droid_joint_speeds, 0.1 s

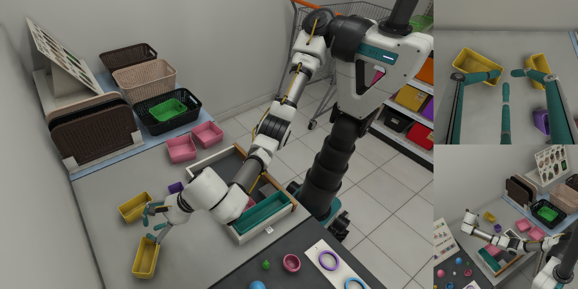R joints 48 -10 -16 55 -29 -87 154, 789 -193 93, 40 -45 -80, -74 -68 1, 23, tips 0 -18 199, 16 9 199, -15 9 199. Torso joints 390. Base. Camera 901 223 829, -48 -52 -70, -73 68 0

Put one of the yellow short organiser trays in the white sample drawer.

[0.02, 0.00, 0.00, -0.03, 0.01, 0.02, 0.01, 0.87, 0.000, 0.000, 0.000, 0.000, 0.000, 0.000, 0.000, 0.000, 0.000, 0.000, 0.000, 0.000, 0.00]
